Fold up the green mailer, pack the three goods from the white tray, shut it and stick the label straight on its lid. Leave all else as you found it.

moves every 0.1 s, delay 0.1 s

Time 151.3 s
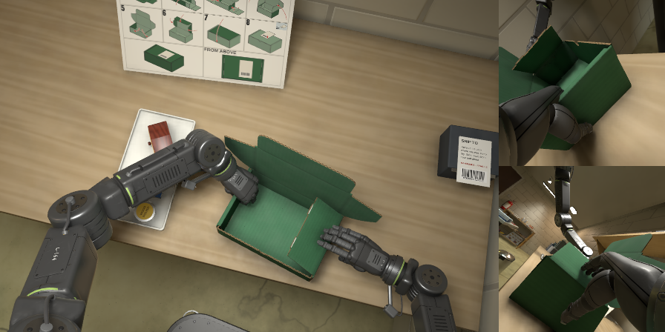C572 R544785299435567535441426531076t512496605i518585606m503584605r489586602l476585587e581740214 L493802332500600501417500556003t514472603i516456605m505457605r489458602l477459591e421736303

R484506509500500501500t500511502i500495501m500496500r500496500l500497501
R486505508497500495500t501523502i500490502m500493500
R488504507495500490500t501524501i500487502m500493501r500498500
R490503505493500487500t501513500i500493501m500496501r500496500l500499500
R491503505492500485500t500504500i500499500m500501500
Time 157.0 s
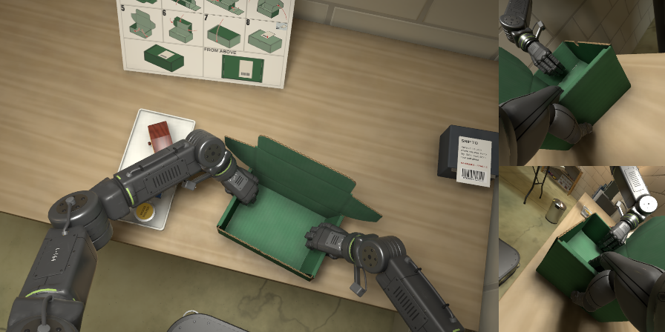C572 R539798301498600502412498547021t513526603i518559605m503559604r490559601l477556591e588726229 L493802332500600501417500556003t513472603i516456605m505457605r489458602l477459591e422736303

R501498502500500500500t503529487i499482495m501489497r500497500 L501502502500500500500
R501501502
hold
L500502501
Rr500497499l500498500 Lt503468484i500517491m499508495l499500500
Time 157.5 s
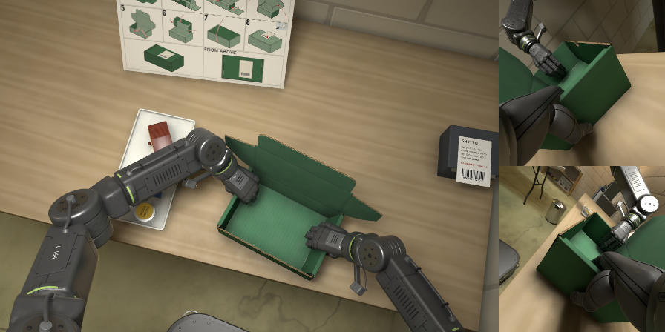C572 R539798302498600502411497546019t514525603i517557604m504557604r490557602l477555592e588727229 L493801332500600501417500556003t514472603i516456605m505457605r489458602l477459591e421736303

hold
hold
R499503501
Rm500493498r500498500l500501500 Ll501501500
hold
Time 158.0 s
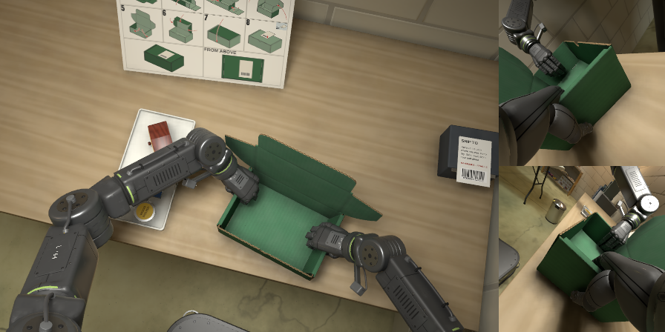C572 R540798301498600502411497546017t514526603i517555604m504556604r489556601l477553592e588726229 L493801332500600501417500556003t514472604i517456605m502457605r489458602l476458591e421736303

Ri500487496m500494498
hold
R499503501501500502500r500498500l500499500
R500503501502500504500
R500502500503500506500
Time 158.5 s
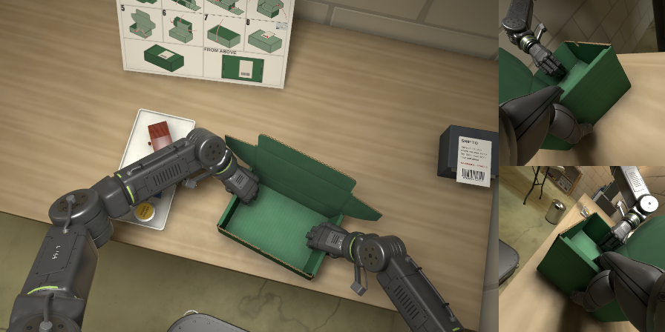C572 R540798302497600503411496546016t514526603i518555604m504555604r489555602l477554592e588726229 L493801332500600501417500556003t514472604i517456605m502457605r489458602l477459592e421736303

R500502500504501506500r501497499 Lt502468484m502509495l499501500
R499502500504501507500
R499501500504500507500
R499501500504500508500
R498500501504500508500t502525488l501499500
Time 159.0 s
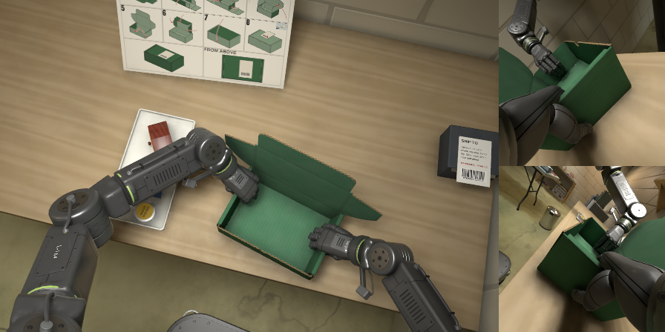C572 R540799301488599508412486546012t514529602i518553604m504554604r490554601l477554592e587728226 L493801333500600501417500556003t513472604i517456605m501457604r489458602l476459592e421736303

R498500501503500506500
Rr500497500
Rl500498499
Lm503510494
Rr500497499
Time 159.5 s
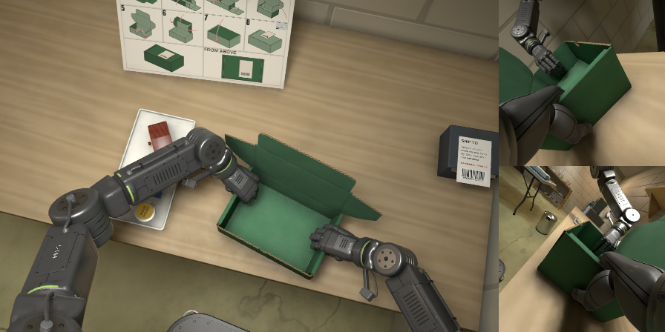C572 R540799301482598510413480545011t514529602i518553604m504553604r490553602l477554592e587730224 L493801333500600501417500556003t513472604i517456605m501457604r489458602l476459592e421736303

Rr500496499l501498500
Lm501508495l501501500
Rr500497499
Rm500496499r500497499
hold
Rt501514495i500494498m500498499r500498500l500499500
Rt500501500i500499500m500500499r500499500l501500500
R497500501500501500500i500499500r500499500l500499500
R497500501498501496500t500501500
